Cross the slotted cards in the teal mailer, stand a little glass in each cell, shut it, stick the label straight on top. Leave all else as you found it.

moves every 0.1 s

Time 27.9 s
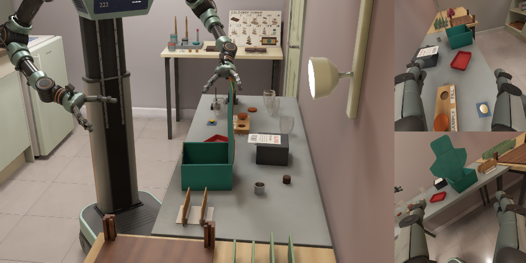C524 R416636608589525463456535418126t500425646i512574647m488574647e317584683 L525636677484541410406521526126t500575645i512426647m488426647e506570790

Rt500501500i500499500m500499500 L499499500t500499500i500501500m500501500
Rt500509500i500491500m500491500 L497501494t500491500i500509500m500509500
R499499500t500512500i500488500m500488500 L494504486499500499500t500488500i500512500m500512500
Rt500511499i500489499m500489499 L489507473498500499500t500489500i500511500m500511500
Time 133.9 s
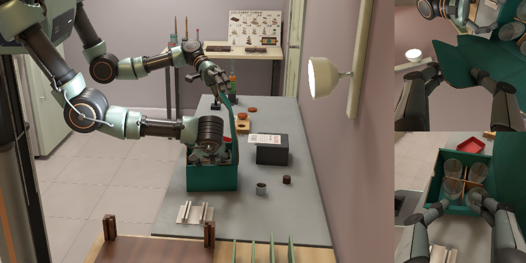C524 R509653549500571571598487513040t500470645i512528646m488527646e431596508 L522611578543537418510589545041t500529645i512470646m488472646e418601625

L492513498510508466500i500502500
L493514498511507468500
Rt500496501m500501500 L495513499509505474500i500504500
L496510499507503482500i500505500
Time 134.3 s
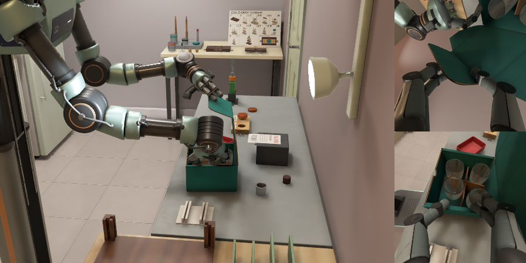C524 R509653549500571571598487513040t500471645i512528646m488527647e431596508 L519615578549527417551568553041t500529645i512469647m488472646e411603625

Li500506500
L499502499501500498500
Li500506500
hold
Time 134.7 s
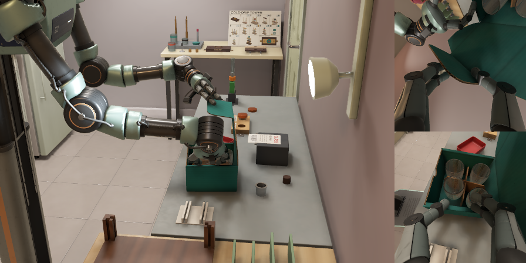C524 R509653549500570571598487513040t500471645i512528646m488528647e431596508 L518617578550526418557561554040t500529645i512471647m488472646e409603625

hold
Rm500501500
hold
L500500500500500503500
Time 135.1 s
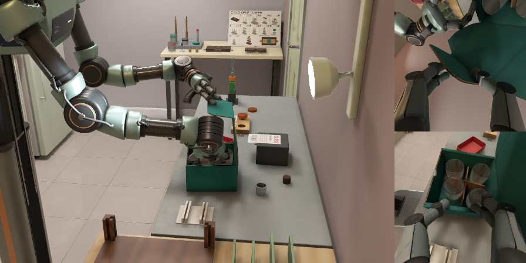C524 R509653549500570571598487513040t500471645i512528646m488528646e431596508 L518617578550526418557562554040t500529645i512472647m488472646e409603625

L500497501498499509500i500504499
Rt500497502 L501494502495498517500i500504499
L501491503492497525500
Rm500502501 L501490505490495530500
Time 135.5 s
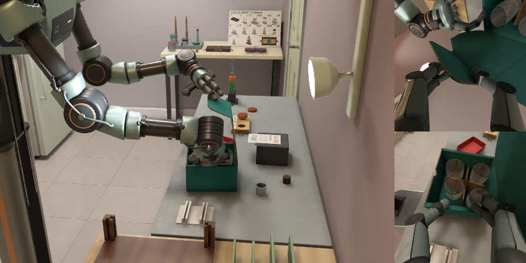C524 R509653549500570571598487513040t500471646i512528646m488528646e431596508 L519614578545532417534580549039t500529645i512473647m488472646e412602626

L502491507491492533500i500503499
R497500499 L502494510493490533500
R495490499m500501500 L503496513496486532500i500498500
R493479496t500497500 L504499517499484532500
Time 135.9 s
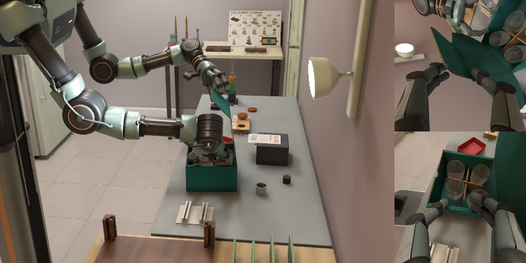C524 R508650549500571571598488513043t500468647i512528646m488529647e429596508 L520613584540546421482589543039t500529645i512475646m488472646e418601628

R493470485500502499500t500501499m500499500 L504501521499484531500i500497500
R492468472499504499500t500502499 L506503524499483531500
R493466462498504499500t500502499m500499500 L507505526499483532500i500499500
R497466459498505499500 L508507527499483532500
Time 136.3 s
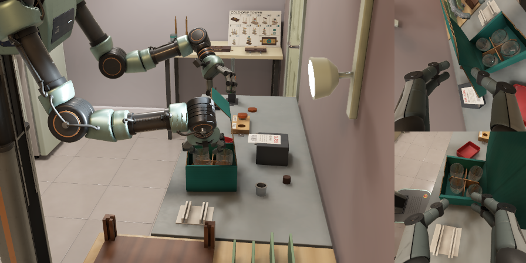C524 R505636536505572569599486508041t500470646i512528646m488528647e423599499 L523615595533563429434569531040t500529645i512473646m488472646e425597633

R504467460498506499500 L508512528499483532500
R517471469497506499500 L507515527499483532500
R534479485497505499500 L506515528500484531500
R541487499498504499500 L505513526500486527500
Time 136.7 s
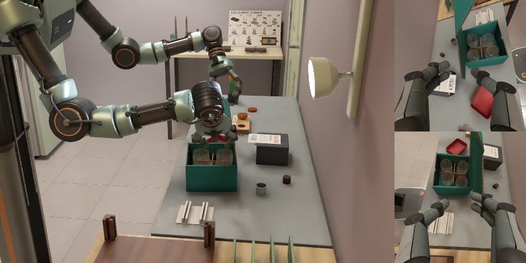C524 R516626525512575565599485500040t500471646i512528646m488528647e428594490 L526622607517574435405531510040t500529645i512473646m488472646e436590639

R535491503499504499500 L503510520500489520500
R522494502 L501505511500493512500
R508496500499501499500 L499500504
hold
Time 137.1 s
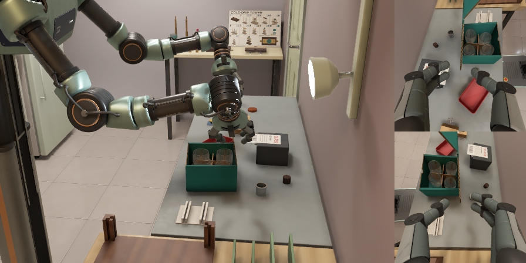C524 R525624526514575564599484497040t500471646i512528646m488528647e437590493 L527624611511576436401515501040t500529645i512473646m488472646e441586641

L497499499
R499500500
hold
hold
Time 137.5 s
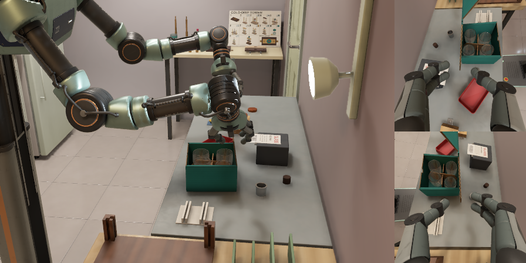C524 R525624526514575564599484497040t500471646i512528646m488528647e437590493 L527624611511576436401516502040t500529645i512473646m488472646e441586641

hold
hold
L497498500
hold
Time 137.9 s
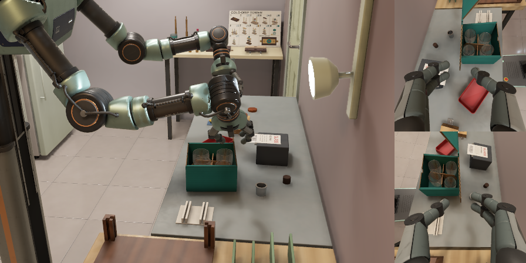C524 R525624526514575564599484497040t500471646i512528646m488528647e437590493 L527624611511576436401516502040t500529645i512473646m488472646e441586641

hold
hold
R500502503500499501500t500505500i500495500m500494500 L499502498t500495500i500504500m500505500
R501505506 L499505494
R502509509500498500500t500505500i500495500m500494500 L500510491500501501500t500495500i500504500
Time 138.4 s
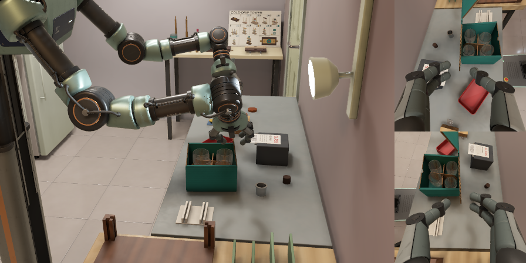C524 R525626527513576564599485498033t500474646i512525646m488524647e438589495 L527625610511576436401516502033t500526645i512475646m488475646e440586640

R502512511500498500500t500505500i500495500m500494500 L501512489t500495500i500504500m500504500
R502513512t500505500i500495500m500494500 L501513487t500495500i500504500m500504500
R502512511t500505500i500495500m500494500 L500512488t500495500i500504500m500504500
R500509509t500505500i500495500m500494500 L500509491t500495500i500504500m500504500
